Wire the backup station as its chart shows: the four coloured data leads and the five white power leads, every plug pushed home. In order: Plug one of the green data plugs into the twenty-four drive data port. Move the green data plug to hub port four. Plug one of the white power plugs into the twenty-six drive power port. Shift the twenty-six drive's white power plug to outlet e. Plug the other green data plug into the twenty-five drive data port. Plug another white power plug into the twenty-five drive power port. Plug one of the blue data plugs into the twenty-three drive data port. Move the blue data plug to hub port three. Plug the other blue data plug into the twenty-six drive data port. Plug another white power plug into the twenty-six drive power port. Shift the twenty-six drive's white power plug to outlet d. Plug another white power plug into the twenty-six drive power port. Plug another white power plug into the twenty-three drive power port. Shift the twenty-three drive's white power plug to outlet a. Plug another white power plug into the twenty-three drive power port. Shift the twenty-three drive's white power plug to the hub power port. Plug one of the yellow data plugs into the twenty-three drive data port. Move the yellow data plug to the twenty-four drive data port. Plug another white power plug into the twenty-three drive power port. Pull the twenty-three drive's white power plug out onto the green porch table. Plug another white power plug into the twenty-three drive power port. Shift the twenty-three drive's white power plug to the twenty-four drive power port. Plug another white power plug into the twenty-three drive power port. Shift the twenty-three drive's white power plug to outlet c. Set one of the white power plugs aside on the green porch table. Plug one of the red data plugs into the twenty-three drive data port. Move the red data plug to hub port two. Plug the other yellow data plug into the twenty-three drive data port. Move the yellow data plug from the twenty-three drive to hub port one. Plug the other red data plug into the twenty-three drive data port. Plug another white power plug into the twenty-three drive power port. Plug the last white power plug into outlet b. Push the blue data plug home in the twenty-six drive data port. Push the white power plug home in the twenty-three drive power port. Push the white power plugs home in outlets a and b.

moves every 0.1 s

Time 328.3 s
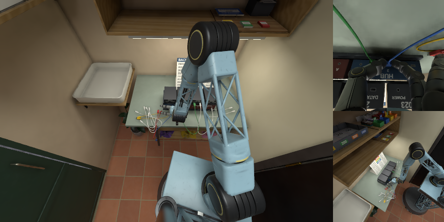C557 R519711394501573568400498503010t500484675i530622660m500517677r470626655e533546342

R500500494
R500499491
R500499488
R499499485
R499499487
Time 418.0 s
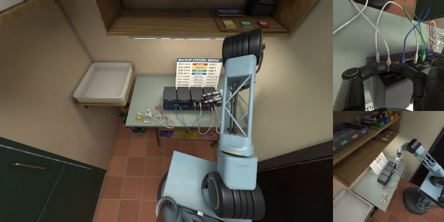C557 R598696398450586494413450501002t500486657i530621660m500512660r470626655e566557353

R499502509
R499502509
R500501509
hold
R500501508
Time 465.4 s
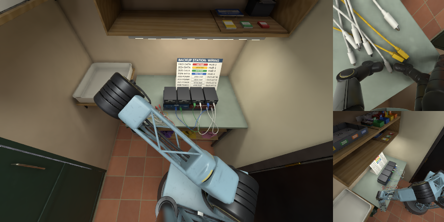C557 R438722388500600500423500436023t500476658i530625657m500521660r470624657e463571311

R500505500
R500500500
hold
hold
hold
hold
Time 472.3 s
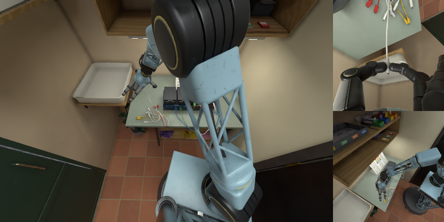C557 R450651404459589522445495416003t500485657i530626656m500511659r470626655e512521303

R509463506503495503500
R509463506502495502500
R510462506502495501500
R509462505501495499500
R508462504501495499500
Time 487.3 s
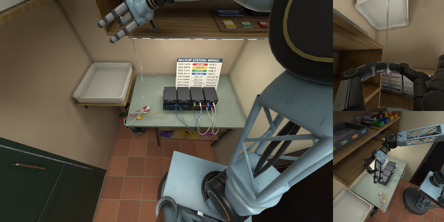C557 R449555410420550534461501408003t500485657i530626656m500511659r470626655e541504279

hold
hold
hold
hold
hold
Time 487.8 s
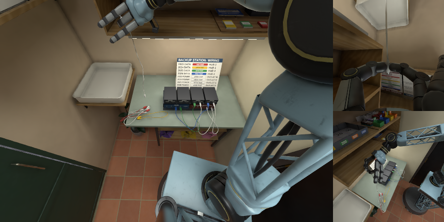C557 R449555410420550534461501408003t500485657i530626656m500511659r470626655e541504279

hold
hold
hold
hold
hold
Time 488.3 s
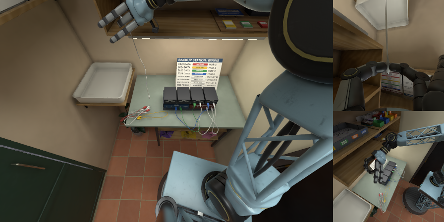C557 R449555410420550534461501408003t500485657i530626656m500511659r470626655e541504279

hold
hold
hold
hold
hold
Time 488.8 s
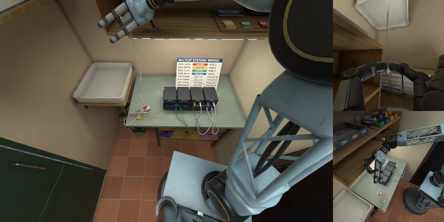C557 R449555410420550534461501408003t500485657i530626656m500511659r470626655e541504279

hold
hold
hold
hold
hold
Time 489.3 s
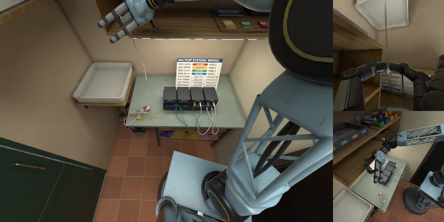C557 R449555410420550534461501408003t500485657i530626656m500511659r470626655e541504279

hold
hold
hold
hold
hold
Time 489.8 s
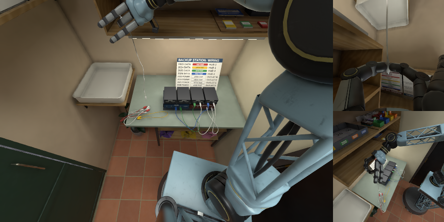C557 R449555410420550534461501408003t500485657i530626656m500511659r470626655e541504279

hold
hold
hold
hold
hold
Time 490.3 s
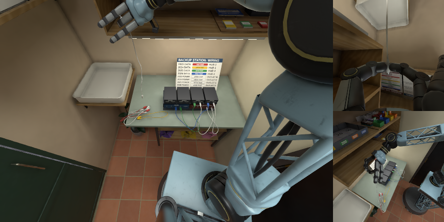C557 R449555410420550534461501408003t500485657i530626656m500511659r470626655e541504279

hold
hold
R502505500502501502500
R504511500504503504500
R508517500505504506500
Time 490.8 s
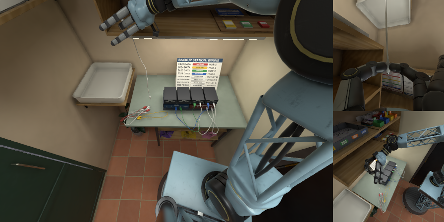C557 R449558410419546537459502409003t500485657i530626656m500511659r470626655e542503278

R511520500506505507500
R514523500507506507500
R516525499507507507500
R516526499506508507500
R516527500505509506500
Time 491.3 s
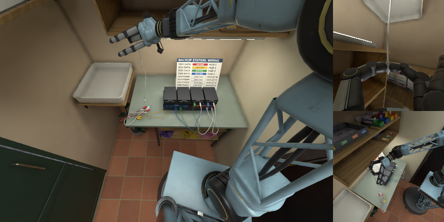C557 R457570410420531551448506415003t500485657i530626656m500511659r470626655e545502275

R514528503504509506500
R511529505503510505500
R508530508502512505500
R505530510501513504500e486504510
R503530513500514503500
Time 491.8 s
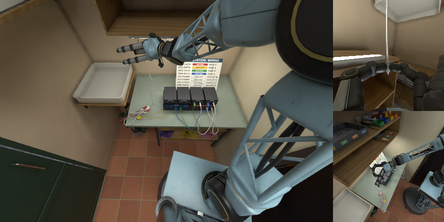C557 R462585415429522567432504427003t500485657i530626656m500511659r470626655e542504278

R501529515499514502500
R501528515498514501500
R500525514497514501500
R500521511497513500500
R501517509498511499500
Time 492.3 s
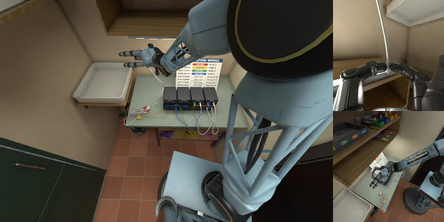C557 R463598422446525581417500444003t500485657i530626656m500511659r470626655e533507284

R502512507499508499500
R503508506499507500500
R501505503
hold
R500499500
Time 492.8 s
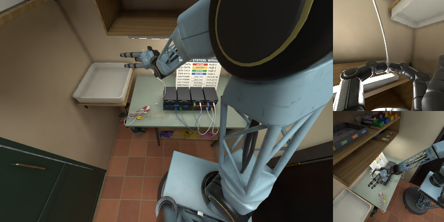C557 R463602424453526584413500451003t500485657i530626656m500511659r470626655e528508285

hold
hold
hold
hold
hold
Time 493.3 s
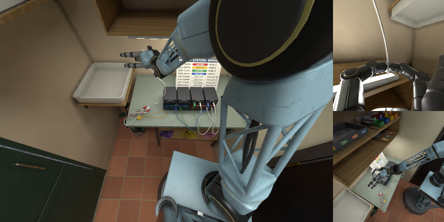C557 R463601424453526584413500451003t500485657i530626656m500511659r470626655e528508285

hold
hold
hold
hold
R498502492499497500500
R496504483498493499500
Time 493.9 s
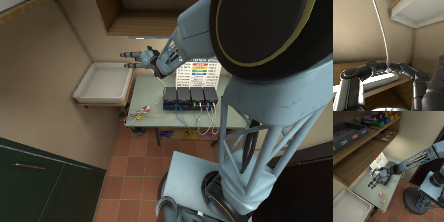C557 R463602423451526583414500450003t500485657i530626656m500511659r470626655e529508285

R494508475496490498500
R492514471495487498500
R492521467494486497500
R495527464492486495500
R501527461491489492500
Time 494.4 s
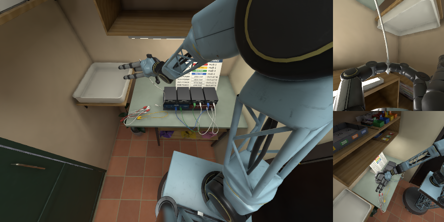C557 R459610407437536569426499433003t500485657i530626656m500511659r470626655e535506283

R507525460490493490500
R510523462489498488500
R511524467488501488500
R511524476489502490500
R512524485490502492500
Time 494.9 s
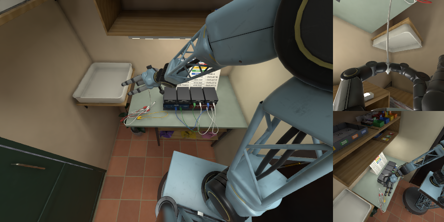C557 R463622391442556559429500430003t500485657i530626656m500511659r470626655e540503276

R513525488490501493500
R514527487489501493500
R514530484489502494500
R514532482488503495500
R515534482488504495500
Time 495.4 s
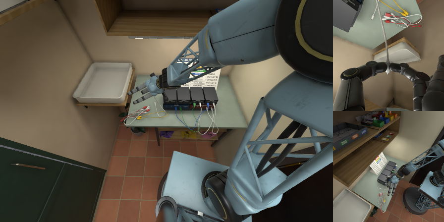C557 R471638383452573548426495433003t500485657i530626656m500511659r470626655e542504279

R516535484488504496500e495504513
R518536486488505496500
R519535489488506496500
R523535493488507495500
R527535497488508495500
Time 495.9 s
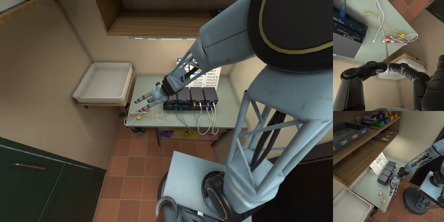C557 R481655376461585536419488442003t500485657i530626656m500511659r470626655e538507287

R530536500487510495500
R532536503487512495500
R534536506486513494500
R534536508486514493500
R534536509485516493500
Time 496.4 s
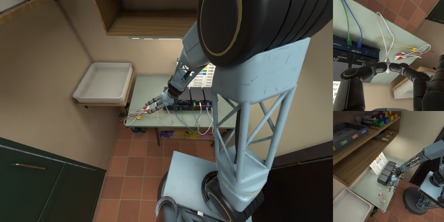C557 R497674378475594521408484464003t500485657i530626656m500511659r470626655e525514299

R533535510485518493500
R530534513486519493500
R524532514487519493500
R516528517490515494500e470533529
R509523519493511496500e479529526
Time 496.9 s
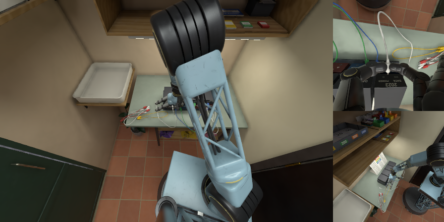C557 R511691384489599503401489497003t500485657i530626656m500511659r470626655e508530314

R505517519496506498500e488523521
R501512515e494516515
R500506509
R500502503
hold
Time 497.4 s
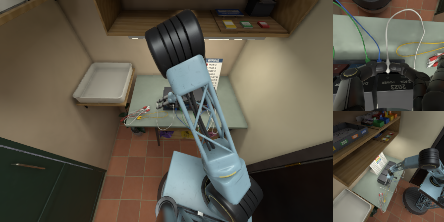C557 R512696391491600500400491503003t500485657i530626656m500511659r470626655e504537321

hold
hold
hold
R500502507498502500500
R499505513496504500500
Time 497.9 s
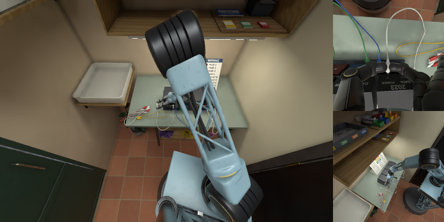C557 R512697391491600499400491504003t500485657i530626656m500511659r470626655e504538322

R499505512496503500500
R500502505
hold
hold
hold
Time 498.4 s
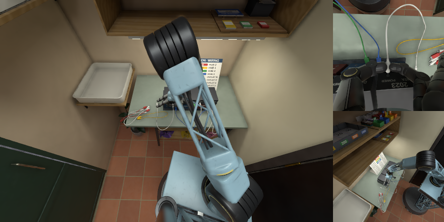C557 R512698394491600496401491506003t500485657i530626656m500511659r470626655e502541324

hold
hold
R500500501498500500500
R500499502495500500500
R501499504495500500500
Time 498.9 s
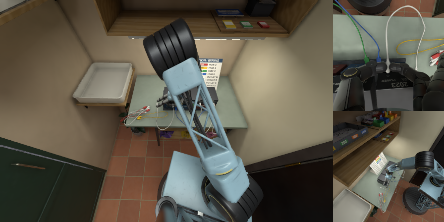C557 R512698395491599492401492507003t500485657i530626656m500511659r470626655e502543325

R501499506497500501500
R501500505
R500500505
R500501506
R500501506
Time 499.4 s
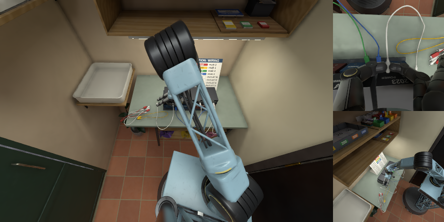C557 R512697397490599490401491507003t500485657i530626656m500511659r470626655e502544327

R500501507
R500501508
R500501509
R500501510
R500501508
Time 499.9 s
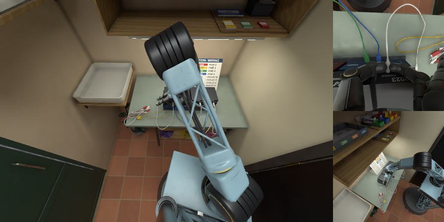C557 R512698398490599490401491507003t500485657i530626656m500511659r470626655e502545328

hold
hold
R500500505
R500500503
R500500501
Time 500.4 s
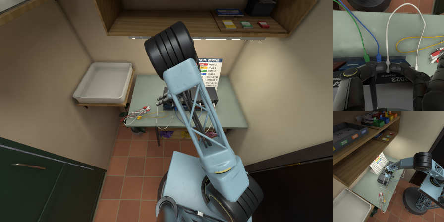C557 R512698398490599491401491507003t500485657i530626656m500511659r470626655e502545328

hold
hold
hold
R501501501t500511494m500482489
Rt500503499m500495498
Rt500499500m500499500
